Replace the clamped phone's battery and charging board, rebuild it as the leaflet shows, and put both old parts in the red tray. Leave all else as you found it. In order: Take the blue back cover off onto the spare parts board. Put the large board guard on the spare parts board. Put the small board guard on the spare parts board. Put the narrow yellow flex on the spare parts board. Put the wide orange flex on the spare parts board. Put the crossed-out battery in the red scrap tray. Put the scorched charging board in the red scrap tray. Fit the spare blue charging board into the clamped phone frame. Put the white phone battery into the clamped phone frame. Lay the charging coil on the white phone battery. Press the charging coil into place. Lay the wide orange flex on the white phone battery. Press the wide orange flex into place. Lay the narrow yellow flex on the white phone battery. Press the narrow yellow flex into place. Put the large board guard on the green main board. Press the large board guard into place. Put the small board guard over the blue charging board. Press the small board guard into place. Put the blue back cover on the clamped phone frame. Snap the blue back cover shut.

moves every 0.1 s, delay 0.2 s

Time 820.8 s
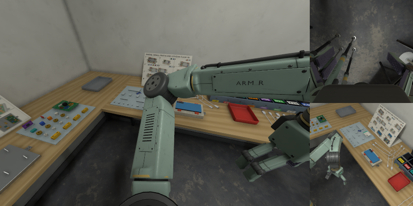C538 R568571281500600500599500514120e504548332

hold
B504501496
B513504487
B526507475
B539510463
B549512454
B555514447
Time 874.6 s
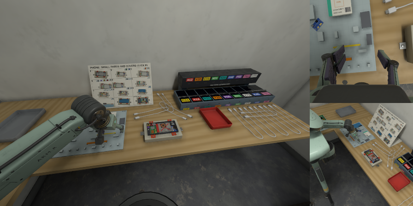C538 R449608339493591541600506503082e408568235

R552498510498497499500e507477553
R553498510e512479556
R554498509498498499500e516478557
R553498509498497499500e522478557
R551498510498497500500e526480555
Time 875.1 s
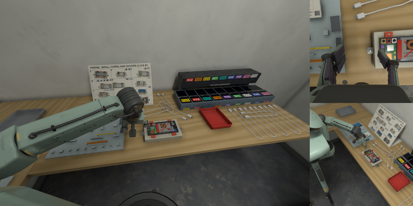C538 R477607344492592538600506508082e410556262

R552498510499498500500e529492558
R548499509499498499500e527505554
R541500507499498499500e526504545
R529506505e521500530
R519512503
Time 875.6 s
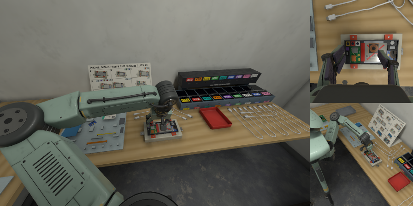C538 R504606349490594534599506513082e424549293

R508514502500500499500
R503513501
R500508500
R500502500500500500500
hold
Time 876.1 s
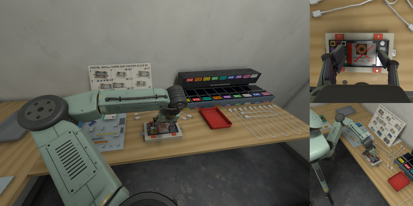C538 R511612351490594533599505514082e431551303

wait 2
R499503499
R499506499
R500507500
R501506500
R500504500
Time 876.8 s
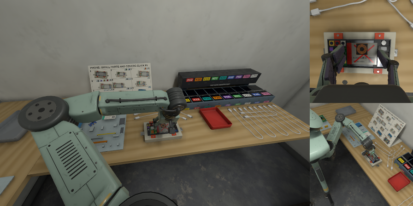C538 R511614350490594533599505514082e430552303

hold
hold
hold
R500502500499500501493
hold
R500502500500500501494
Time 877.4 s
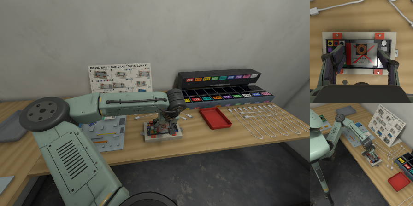C538 R511615351491594534599505514082e430553304

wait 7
R499502500
R499501500
R500499500
R500497500
R500493500
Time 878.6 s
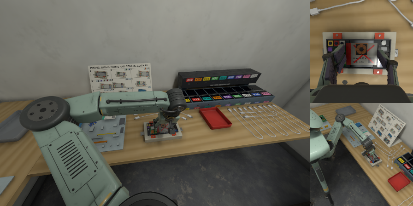C538 R511615351490594533599505514080e430552304

R500491500
hold
R500498500
hold
hold
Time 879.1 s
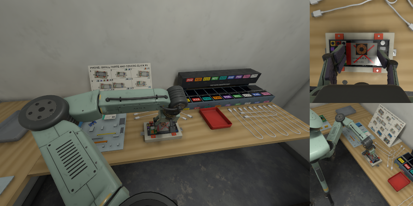C538 R511612350490594533599506514080e431551304

hold
R500493500e500495497
R498487500e500492495
R493487499e495495491
R485491499499500500500e489500487
R476496498e483504480
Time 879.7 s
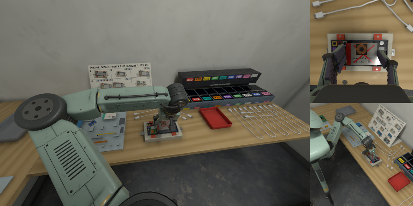C538 R511609350490594533599506514080e431549302

R468499497498500499500e479509474
R460501496e475512466
R451502496498500500500e473513459
R448502496e475515456
R449502496498499500500e479514457
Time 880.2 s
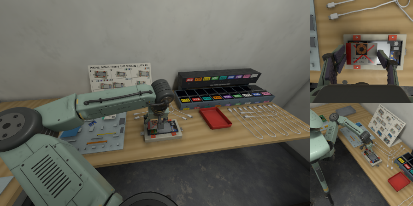C538 R496607349491595531599505513080e421553290

R448502495e484513458
R448502495498500501500e486512459
R448502496498500501500e489513462
R449502496498500500500e492513465
R448502495498500500500e494513467
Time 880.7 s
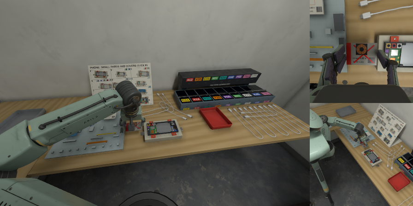C538 R468608347491595528599505513080e410561266

R448502495498500500500e496510470
R448502496e498508474
R448501496498499501500e499506479
R448501495498499501500e500505482
R450502495498500500500e500505484
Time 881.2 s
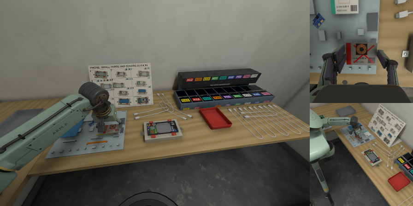C538 R437609344492597525599505513080e407568246

R453502496e500506488
R461503497499500501500e500504492
R472509498
R483514499
R493516500
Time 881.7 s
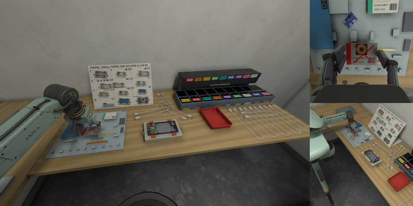C538 R414610342492597522599505513080e407571241

R499513500498500500500
R500508502492500499500
R500503504485500498500
R499499505482500498500e502479540
R500497504482500498500
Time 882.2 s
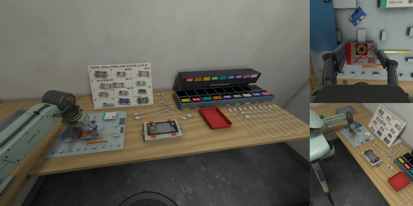C538 R409617342492598517599506512080e406573243

R500497502489500499500
R500499501
hold
hold
hold
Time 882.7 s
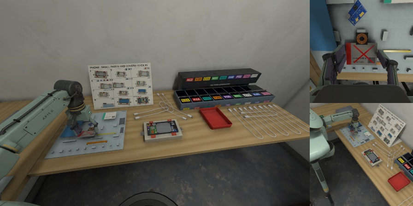C538 R409616343495600494599505511079e407566258

hold
hold
R500500498
R501500496
R501500495
R501499495
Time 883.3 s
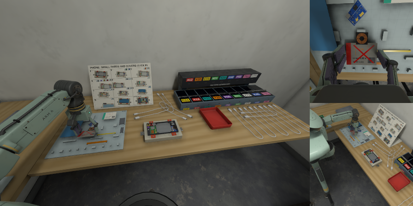C538 R409616343495600494599505511080e407567257

R500499495
R500499494
R501499492
R502499493
R501499496
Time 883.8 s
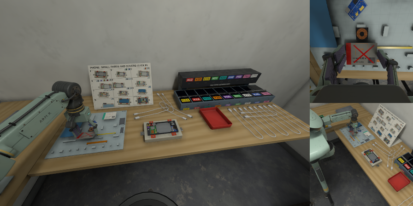C538 R410616340495600494599506511080e407567254

R500500498
hold
hold
R500492500e502487499
R501485501e504476499
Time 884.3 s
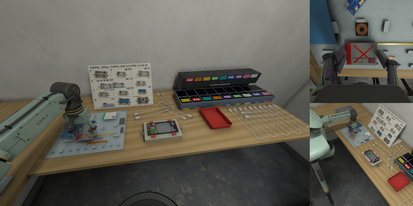C538 R410616338495600494599505511079e407567252

R508483502501502500500e504479500
R516485503501504500500e503487502
R526489505501506500500e502493504
R536491507502508500500e502494508
R544491508503510500500e502496510
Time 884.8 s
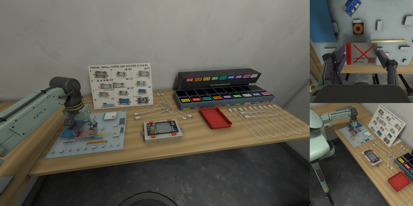C538 R413610339495600495600505508080e408559253

R549489509503512499500e502496513
R549490509503512499500e503495516
R550490510503512499500e504494519
R551491510503512499500e505495522
R551492510503512499500e506496525
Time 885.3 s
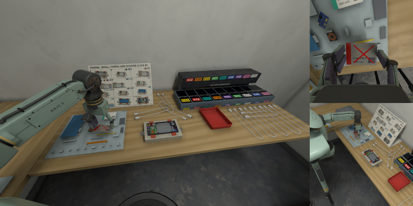C538 R439604344494600502599506487079e410555261

R552493509503512498500e507496526
R550493509503512498500e508496527
R552494510503512498500e510496530
R551495510503512499500e512496531
R550495509503512498500e513503534
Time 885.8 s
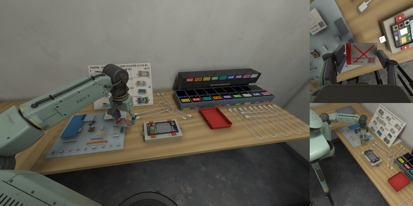C538 R464600349497600507595505468079e413553272

R551496509503512498500
R551498510503512498500
R552498510503513498500
R552498509503513498500e523497533
R552498509503512497500e525497532
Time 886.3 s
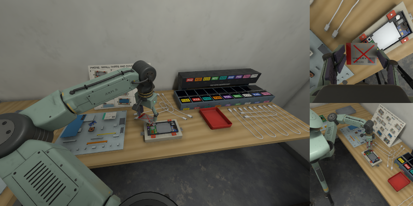C538 R495598354502599513584506446079e424553295

R551499510503512497500e526499531
R550501510502512497500e528501531
R552502510502512497500e530503531
R552502509503512497500e531502528
R551503509503512497500e532503526
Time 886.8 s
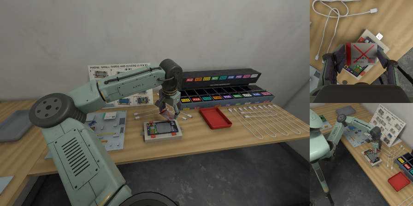C538 R523598360509598516569505428080e439552312

R550503509503512497500e533504525
R551504509502512497500e535506524
R551505510502512497500e536506522
R551505510502512497500e536508520
R551505509502512496500e537508518
